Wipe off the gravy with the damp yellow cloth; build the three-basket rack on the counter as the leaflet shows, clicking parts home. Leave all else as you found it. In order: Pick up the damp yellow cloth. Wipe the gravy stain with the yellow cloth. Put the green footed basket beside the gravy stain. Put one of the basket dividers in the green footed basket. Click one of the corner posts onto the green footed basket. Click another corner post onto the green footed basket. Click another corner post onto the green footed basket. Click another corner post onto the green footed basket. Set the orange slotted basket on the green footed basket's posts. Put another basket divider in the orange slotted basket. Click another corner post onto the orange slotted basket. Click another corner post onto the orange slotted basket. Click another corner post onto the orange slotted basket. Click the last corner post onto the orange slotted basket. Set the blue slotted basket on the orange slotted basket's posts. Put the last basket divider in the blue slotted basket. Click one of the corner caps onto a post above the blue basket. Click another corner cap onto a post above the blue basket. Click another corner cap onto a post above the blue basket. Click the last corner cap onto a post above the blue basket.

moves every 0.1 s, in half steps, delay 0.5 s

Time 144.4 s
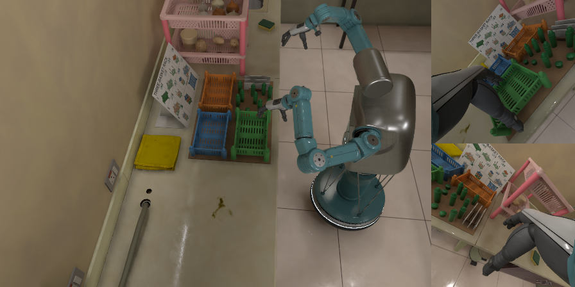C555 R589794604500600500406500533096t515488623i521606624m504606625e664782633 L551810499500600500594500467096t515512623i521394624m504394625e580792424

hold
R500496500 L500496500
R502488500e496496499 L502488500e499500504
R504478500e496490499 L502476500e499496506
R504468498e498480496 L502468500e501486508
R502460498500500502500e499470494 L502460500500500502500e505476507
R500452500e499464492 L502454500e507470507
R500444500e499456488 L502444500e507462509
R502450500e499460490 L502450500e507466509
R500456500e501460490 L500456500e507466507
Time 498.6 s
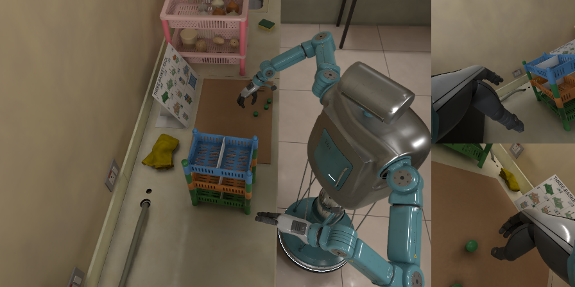C555 R525839546500600500405500469037t515521624i521573626m504573626e612762564 L533757349466584541589543485096t516513623i521396625m504393625e623774307

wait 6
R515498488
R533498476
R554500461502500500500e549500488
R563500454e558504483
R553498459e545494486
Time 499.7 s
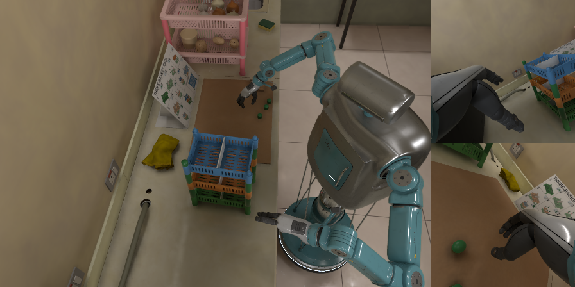C555 R525839546500600500405500469037t515521624i521573626m504573626e612762564 L533757349466584541589543485096t516513623i521396625m504393625e623774307

R539500471e525482493
R520502485e510484499
hold
hold
R500500500
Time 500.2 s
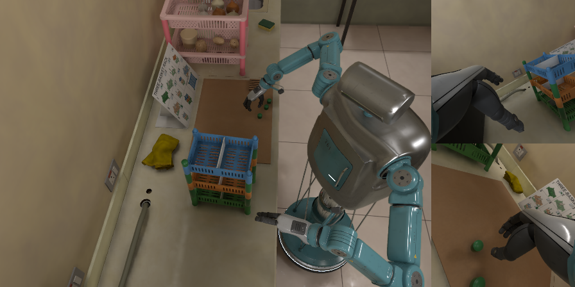C555 R535838539500600501405500469037t515521624i521573626m504573626e622762562 L533757349466584541589543485096t516513623i521396625m504393625e623774307

hold
hold
hold
hold
hold
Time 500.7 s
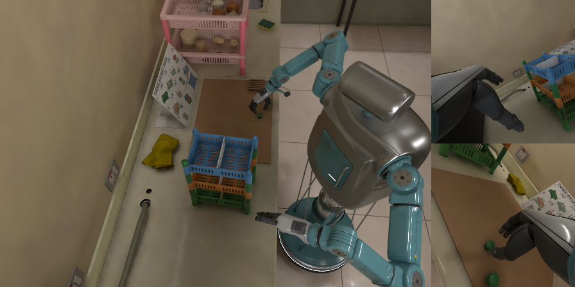C555 R540838535500600500405500469037t515521624i521573626m504573626e625760561 L533757349466584541589543485096t516513623i521396625m504393625e623773307

R502516500e486496504
R502532500e479492509
R502538500498500500500e483504506
R502536500t500503500i500496500m500496500e488516503
R500532500t500505500i500494500m500494500e492522499 Le500502500
R500526500t500505500i500494500m500494500e492518499
R500514500t500505500i500494500m500494500e500508500
Rt500505500i500494500m500494500e500502500
Rt500505500i500494500m500494500
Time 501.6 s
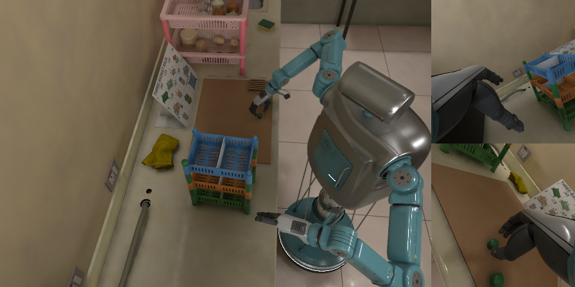C555 R540844535500600500405500469037t515521624i521573626m504573626e622759562 L533757349466584541589543485096t516513623i521396625m504393625e623773307

Rt500505500i500493500m500494500
Rt500503499i500497499m500498499
Rt501509497i500494497m501498498
Rt501516495i500491496m501496497
Rt501517495i499490497
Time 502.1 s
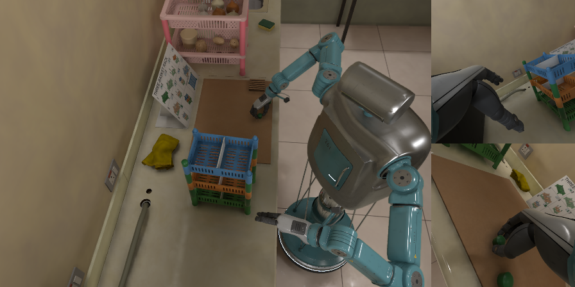C555 R540849535500600500405500469021t515527625i521564626m504564626e621763562 L533757349466584541589543485096t516513623i521396625m504393625e623774307

Ri499490497m500495498
hold
hold
hold
hold
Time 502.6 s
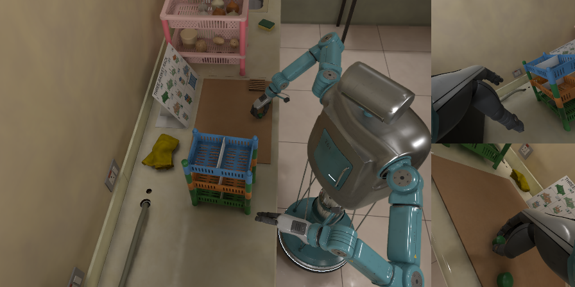C555 R540849535500600500405500469017t515529624i521561625m504561625e621762562 L533757349466584541589543485096t516513623i521396625m504393625e623774307

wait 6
R498482498
R496458497
R487434490e508474499
R475418481e502474502
R464410472t503516495i499489496e484482504
R455412463e471492508
R448418456e457500511
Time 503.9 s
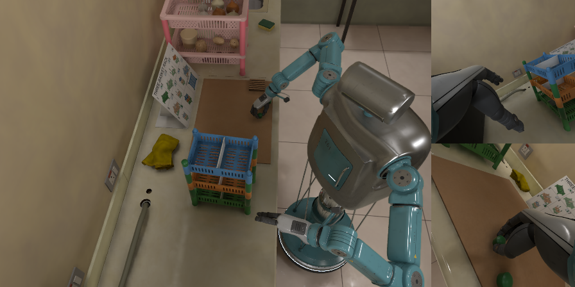C555 R540848535500600500405500469017t515529624i521561626m504561625e621762562 L533757349466584541589543485096t516513623i521396625m504393625e623774307

R444422453e439504512
R442426451e427504511
R441428447
R439430445
R439432443
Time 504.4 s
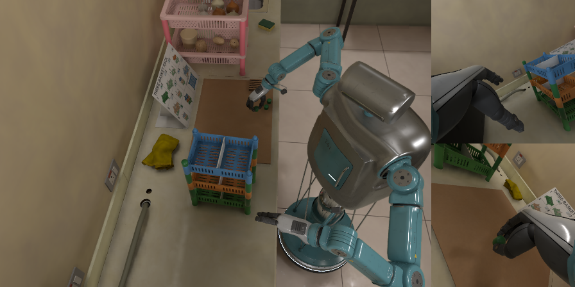C555 R533827529500600500405500469017t516530624i521561625m504561625e619756563 L533757349466584541589543485096t516513623i521396625m504393625e623773307

R438434441
R438436439
R438438437
R440438437t501515495
R440440437
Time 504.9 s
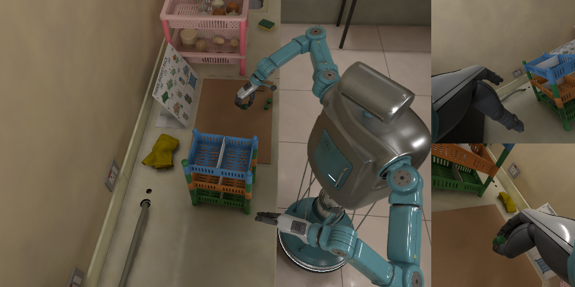C555 R518807516500600500405500469017t516530624i521561625m504561625e600756566 L533757349466584541589543485096t516513623i521396625m504393625e623774307

R442442435
R441442433
R441440431e418466442
R443442430e426462439
R445442430e431462434
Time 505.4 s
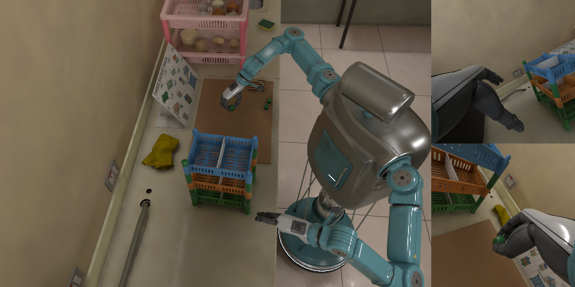C555 R501790499500600500405500469017t516530624i521561625m504561625e572752561 L533757349466584541589543485096t516513623i521396625m504393625e623774307

R445444430
R445442426
R447444426
R449444426
R451450427
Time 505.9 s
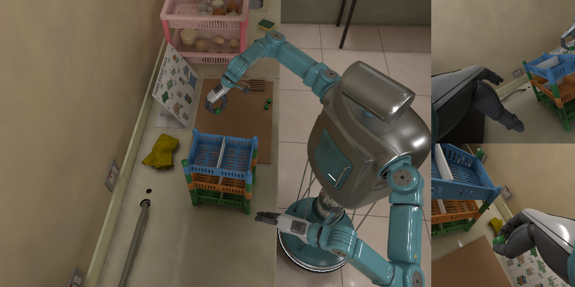C555 R486774481500600499405500469017t516529624i521561625m504561625e549744547 L533757349466584541589543485096t516513623i521396625m504393625e623773307

R455460433
R468490454
R483516478e494498481
R495520495
hold
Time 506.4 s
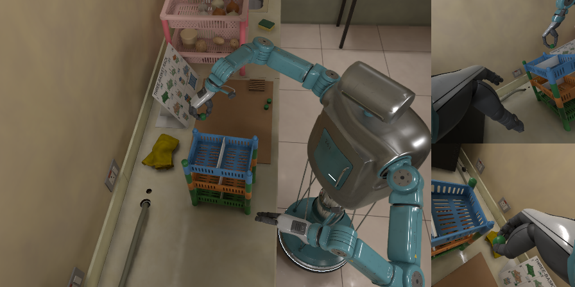C555 R472759462501600500405501469017t516529624i521561625m504561625e534735526 L533757349466584541589543485096t516513623i521396625m504393625e623773307

R500502500
hold
hold
hold
hold
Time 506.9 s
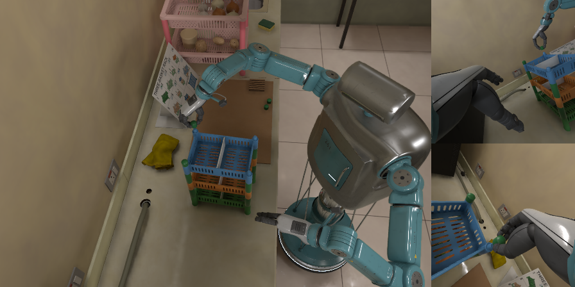C555 R465757451500600500405500469017t516529624i521561625m504561625e530732514 L533757349466584541589543485096t516513623i521396625m504393625e623773307

hold
hold
hold
hold
hold
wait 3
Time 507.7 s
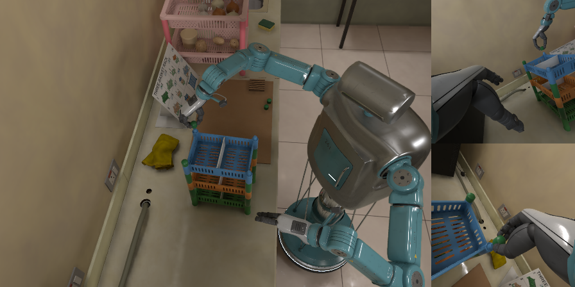C555 R465757451500600500405500469017t516529624i521561625m504561625e530732514 L533757349466584541589543485096t516513623i521396625m504393625e623773307

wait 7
R502506500
R502514502t501518495i500487496m500494498
R502520502t501519495
R500522502
R500524500i498487495
R500528500m501493497
R500528500
R502526500
R502522500
R502524500
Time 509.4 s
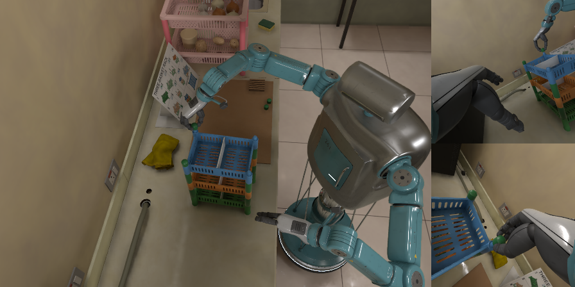C555 R465761452500600500405500469016t515530624i522561626m504561625e530734515 L533757349466584541589543485096t516513623i521396625m504393625e623773307

R502524500
Rt504519494m500494498
hold
hold
hold
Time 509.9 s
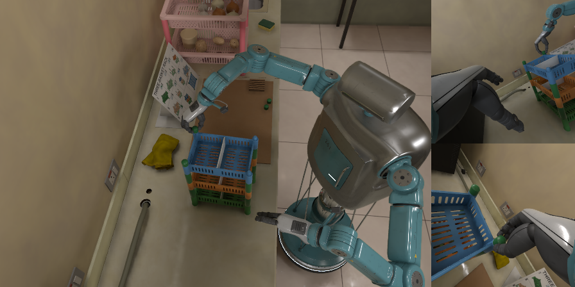C555 R465766452499600499405499469016t514530624i521561625m504561625e530737517 L533757349466584541589543485096t516513623i521396625m504393625e623773307

hold
Rt503523492i499484494m501492497
Rt505535484i499476490m501487495
R502526502t506538481i499474488m501486494
R502530502t506538481
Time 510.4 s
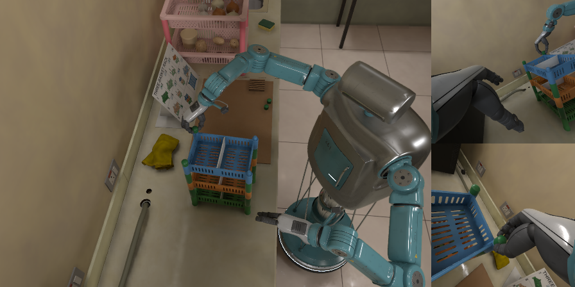C555 R465766451499600499405498469016t514530624i521561625m503561625e530737517 L533757349466584541589543485096t516513623i521396625m504393625e623773307

R502534502t506538481i499473487
R502538502
hold
R500536500
R500536500503498494500
hold
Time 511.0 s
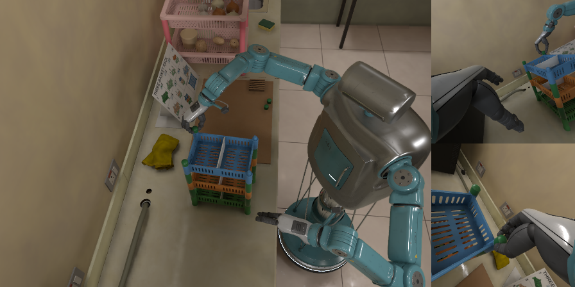C555 R465766451498600499405498469014t514532623i521561625m503562625e530737518 L533757349466584541589543485096t516513623i521396625m504393625e623773307

hold
R500518500t505532485i498477490m502487495
R500502500t502514496i499490497m501494499
R500500500t500499500i501500500m500499500
Ri503500500m500501500
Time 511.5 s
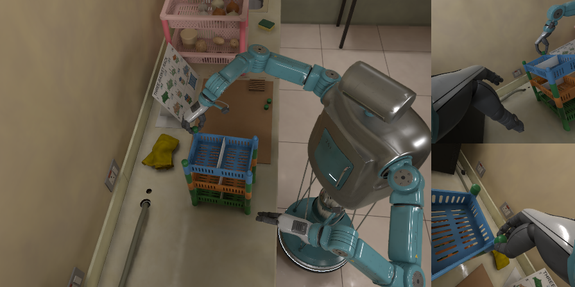C555 R465767452498600499405498469014t514532623i522561625m503562625e530738518 L533757349466584541589543485096t516513623i521396625m504393625e623773307

Rt500500499i501501500m500502500
Rt500499499i500502499m500502499
Rt500496500i500504500m500504500
Rt501490501i500510500m500510500
Rt501492501i499509500m501510500
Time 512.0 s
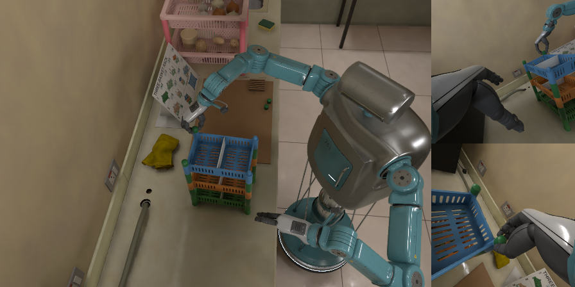C555 R465766451500600500405500469018t514530624i522562626m503563626e530737517 L533757348466584541589543485096t516513623i521396625m504393625e623773307

Ri499505500m501505500
Rm501500500
hold
hold
hold
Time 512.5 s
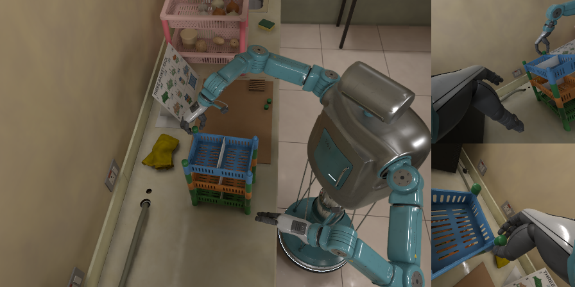C555 R466766452500600500405500469032t514523624i522570626m503571625e530737517 L533757349466584541589543485096t516513623i521396625m504393625e623773307

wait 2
R500480502
R500458504
R506438517500502500500e508470501
R517436536e516466518
R526468565500504500500e527490553
R537508586500506500500
R542536596500506500500
